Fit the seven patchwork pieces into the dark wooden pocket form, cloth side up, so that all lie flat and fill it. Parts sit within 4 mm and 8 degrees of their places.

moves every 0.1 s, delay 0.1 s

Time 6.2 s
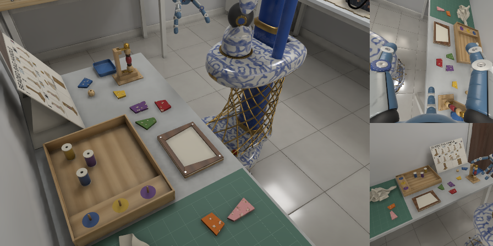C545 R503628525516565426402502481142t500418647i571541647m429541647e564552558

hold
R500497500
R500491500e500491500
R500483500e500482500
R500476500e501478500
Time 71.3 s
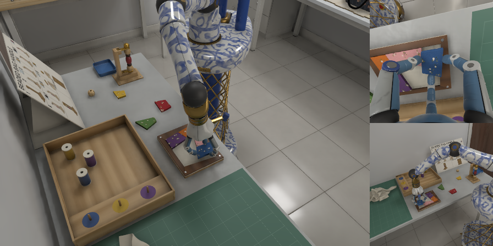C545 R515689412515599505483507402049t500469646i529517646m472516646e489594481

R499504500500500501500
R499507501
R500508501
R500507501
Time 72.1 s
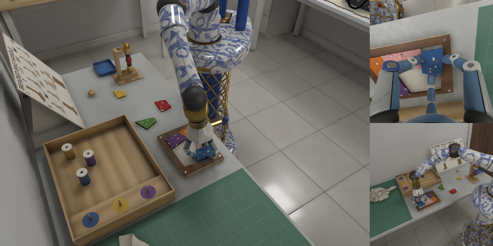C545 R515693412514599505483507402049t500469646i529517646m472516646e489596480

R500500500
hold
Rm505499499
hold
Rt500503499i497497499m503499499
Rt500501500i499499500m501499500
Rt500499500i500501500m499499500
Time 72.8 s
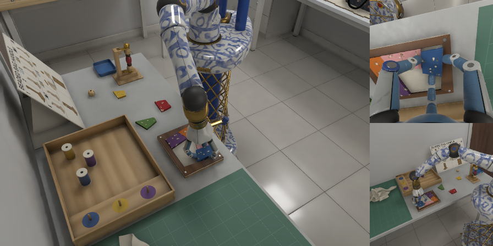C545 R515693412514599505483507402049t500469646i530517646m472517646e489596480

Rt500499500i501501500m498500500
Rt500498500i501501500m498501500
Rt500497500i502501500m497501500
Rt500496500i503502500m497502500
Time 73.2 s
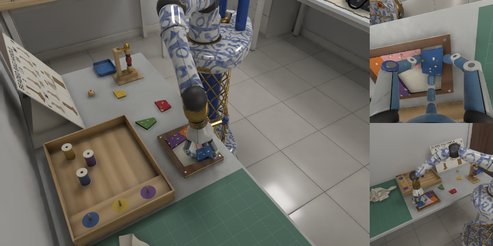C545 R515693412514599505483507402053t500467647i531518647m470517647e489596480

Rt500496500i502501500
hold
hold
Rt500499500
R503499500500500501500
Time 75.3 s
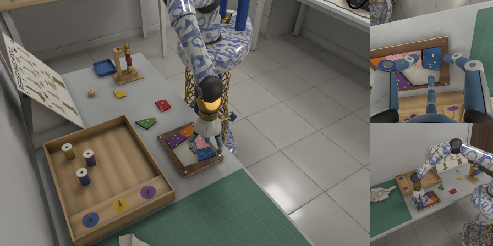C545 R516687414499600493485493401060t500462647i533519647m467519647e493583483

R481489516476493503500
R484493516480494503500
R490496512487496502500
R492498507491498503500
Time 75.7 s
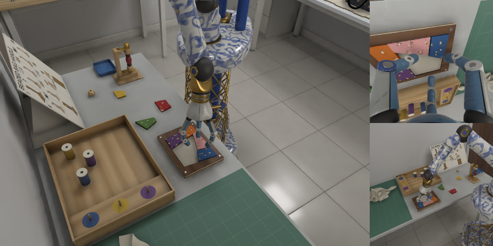C545 R510684419496594466493466406060t500462647i533519647m467519647e495567493

R491498506491498503500e521484505
R490497506491498504500e521486504
R491499510493498503500e516490504
R493502512494498502500e490497507
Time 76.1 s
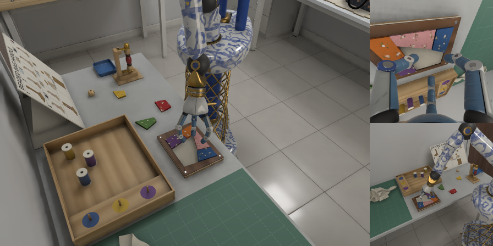C545 R506683421493589455498454411060t500462647i533519647m467519647e503561495

R489499512492497503500
R473494519489494509500
R459492529489491514500
R453492534495490515500e471493528
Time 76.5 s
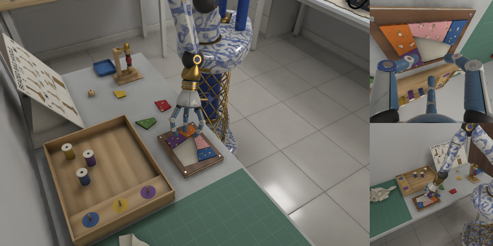C545 R495682430487581443511444418060t500462647i533519647m467519647e484562503

R452495536504490515500
R456498533514491511500e518478513
R459500529521492506500e542478499
R466499522524493501500e559485483
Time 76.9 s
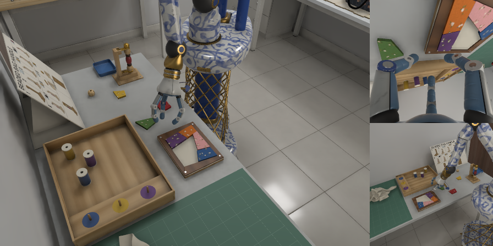C545 R476681445482587454531461413060t500462647i533519647m467519647e489554509

R475497514522494497500e560497473
R480497510521495495500e551508469
R482499509520495494500e537519468
R481503509521494493500e523527466
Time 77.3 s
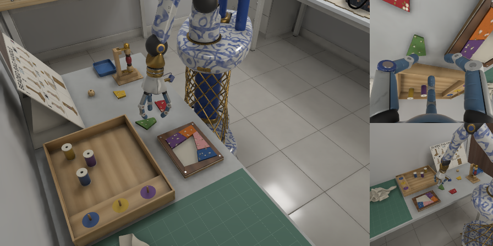C545 R467681451492598481536485408060t500462647i533519647m467519647e508556498

R483506508520494493500e511531469
R488508506513495495500e504525478
R493508504505497498500e501515488
hold
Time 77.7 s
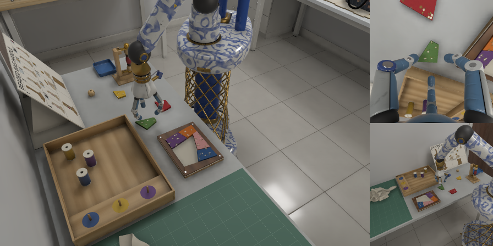C545 R462684455500600500542500409060t500462647i533519647m467519647e510566489

hold
R500500499500500500500
R500500500
R500502500
R501509499
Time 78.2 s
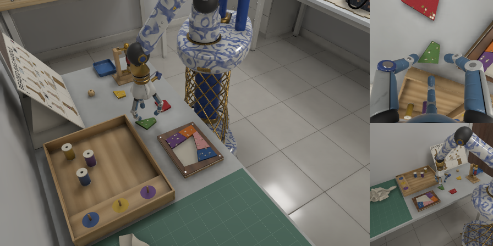C545 R462684455500600500542500409060t500462647i533519647m467519647e510566489

R501517498
R501522498
R501522499500499500500
R501519500
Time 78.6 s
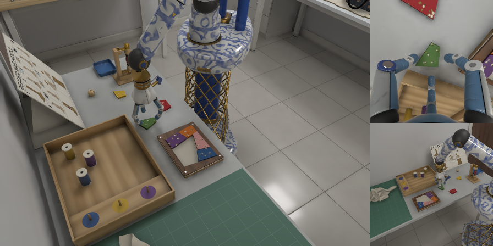C545 R463692454500600500542500409060t500462647i533519647m467519647e508572485

R500515500500500500500
R500509500
R500505500
R500502500
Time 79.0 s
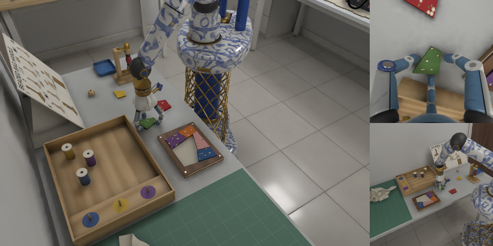C545 R463698454500600500543500410060t500462647i533519647m467519647e507575484

hold
hold
Rt500504500i496498500m503498500
Rt500510500i492495500m508496500
R500500501t500512500i490494500m510494500
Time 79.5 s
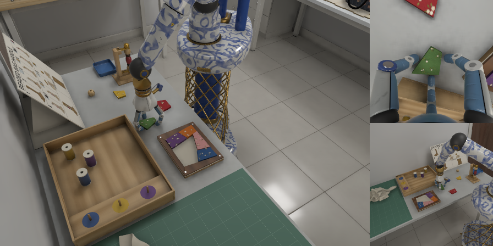C545 R463698454500600500543500410057t500464647i532518647m468518646e507575484

Rt500512500i490494500m510494500
Rt500502499i498499499m501499500
Rt500503498i496497498m503497498
hold
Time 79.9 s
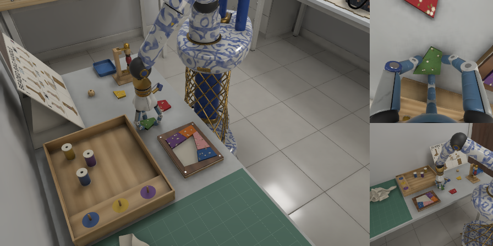C545 R463698454500600500543500410047t500470647i527516647m473516647e507574484

hold
hold
R500500500
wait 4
R500499500
R500497500
R500494500
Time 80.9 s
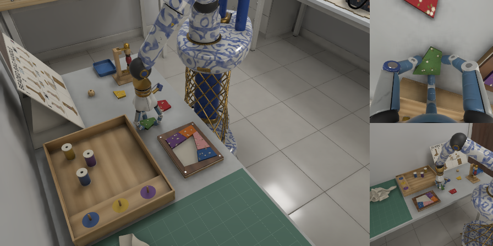C545 R463697454500600500543500410046t500470647i527516647m472516646e507574484

R500489500
R500487500
R500488500
R500490500
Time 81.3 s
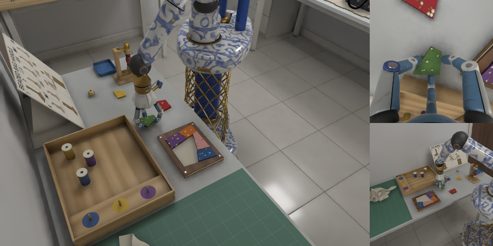C545 R463694454500600500543500410046t500470647i527516647m472516646e509572485

hold
hold
hold
R502494498499504501500e501494504
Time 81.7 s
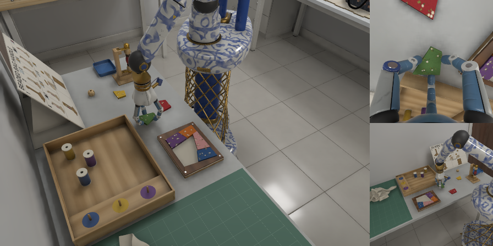C545 R463691454500600500543500410046t500470647i527516647m472516646e509571486

R505489496496509502500e506487508
R510488494489514504500
R514490492483518507500
R513492493484517505500
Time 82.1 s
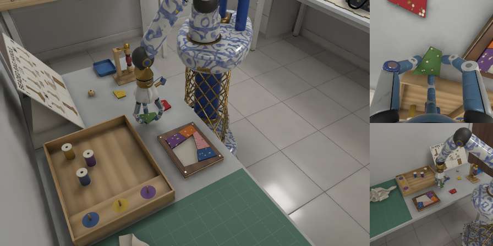C545 R466687451495599489529491405046t500470647i527516647m472516646e512563491

R510495495487512502500
R508497495489510501500
R508499495490509501500
R510500495490509501500
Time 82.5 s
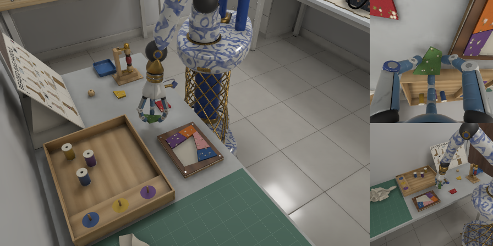C545 R470685449487595473511474404046t500470647i527516647m472516646e507557497

R510499496491510499500
R510495494490512497500e434501534
R512494490489513496500
R513495488488513495500
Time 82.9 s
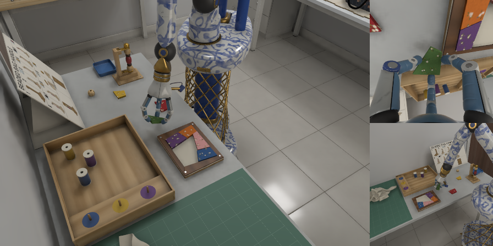C545 R474685446483591463495461408046t500470647i527516647m472516646e484557509

R517496486489516492500
R523496481490523486500
R529497478492528481500
R531498477495530479500
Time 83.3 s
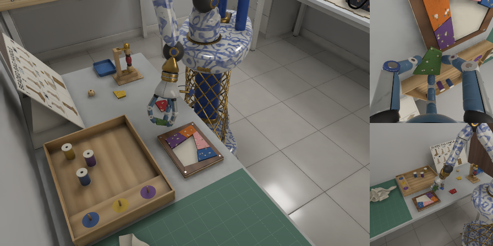C545 R482683439484588455463452420046t500470647i527516647m472516646e476562510

R528499479500528481500
R523499480507526483500
R520499481512523485500e504514483
R519501482518523486500e492528480
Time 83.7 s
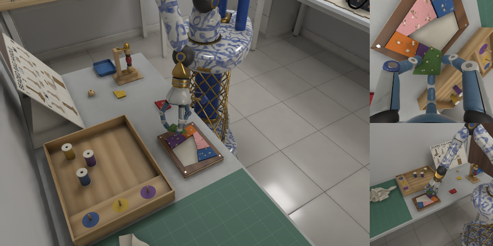C545 R493683431490592463424469443046t500470647i527516647m472516646e479566503

R518504484522523488500e492537474
R518506487521521491500
R514508491517518494500
R509509495510512497500
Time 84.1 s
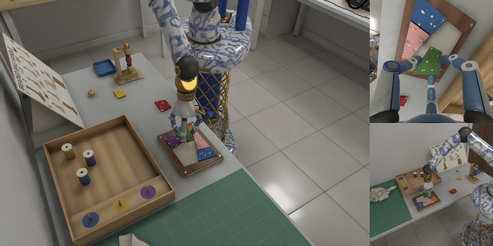C545 R501685425498600493406496466046t500470647i527516647m472516646e479580492

R504509497504507499500
hold
hold
hold
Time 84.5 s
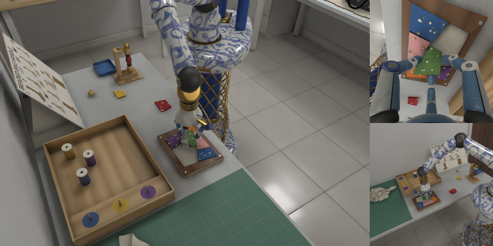C545 R503687424500600500403500474046t500470647i527516647m472516646e480583490

R500504500
R500508499
R499510500
R499509500
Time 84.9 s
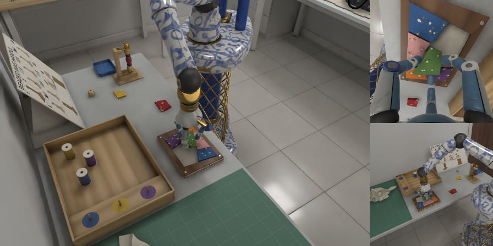C545 R502690424500600500403500474046t500470647i527516647m472516646e480585489

R500506500
R501504500
hold
hold
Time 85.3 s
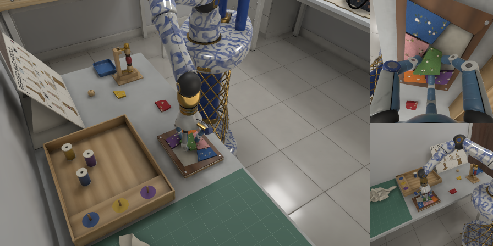C545 R502692424500600500403500474046t500470647i527516647m472516646e480586488

hold
Rt500502499i498499499m502499499
Rt500499500i499500500m501500500
Ri501500500m499500500
Rt500498500i502501500m498501500
Rt500498500i503501500m497501500
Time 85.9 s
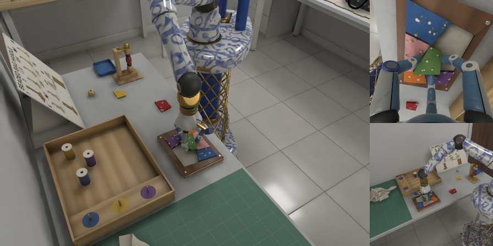C545 R502692424500600500403499474048t500468647i528516647m472516646e480586488

Rt500497500i503502500m497502500
Rt500496500i503502500m497502500
hold
hold
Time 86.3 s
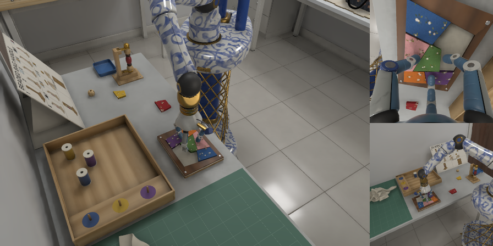C545 R502692424500600500403499474056t500464647i531518647m469518646e480586488

hold
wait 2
R501501498508501499500
R502502497515501497500
R503503499513500497500
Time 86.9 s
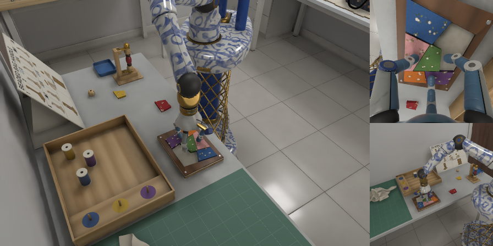C545 R503692424501600507403503475058t500463647i532518647m468519646e482591485

R502501503
hold
R500499501498500500500
R500496501491500502500e493484510
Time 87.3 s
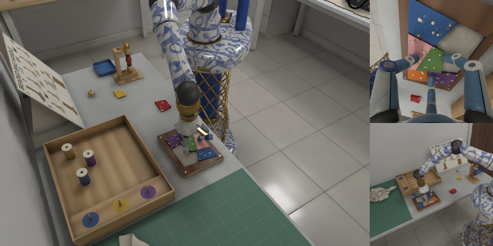C545 R503693425503599515403506475058t500463647i532519647m468519646e482592484

R502493501486500504500e494474515
R514494496489500503500e505482505
R523498489497500501500e513499493
R517503489508500498500
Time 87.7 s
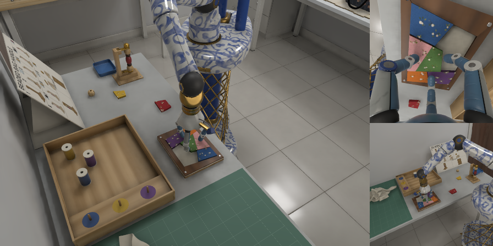C545 R507691423499600500403499475058t500463647i532519647m468519646e484586486

R505506495515500496500
R498505501511500496500
R497503504
R497500504
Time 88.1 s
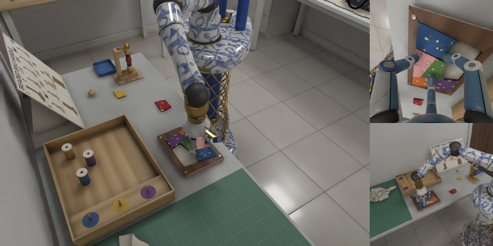C545 R509693422504599515403507475058t500463647i532519647m468519646e486595482

hold
R500498499
R501496499499500501500
R501493500492500503500
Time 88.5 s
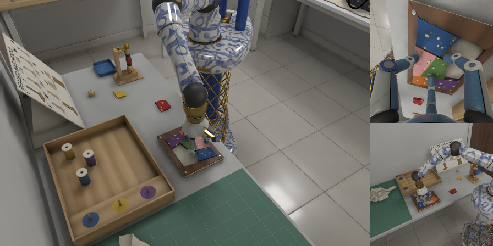C545 R509692422503599515403507475058t500463647i532518647m468519646e486594482

R501491502485500504500
R501493504488500503500
hold
hold
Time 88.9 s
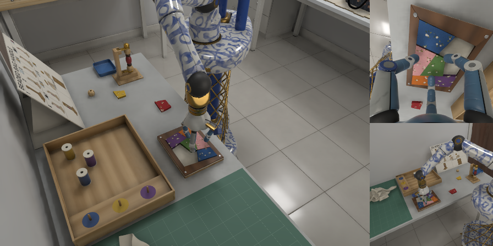C545 R509690423499600500403499475058t500463647i532519647m468519646e485584486

hold
R492496504496500500500
R483493508490501501500e487480518
R472493514481502503500e489464529
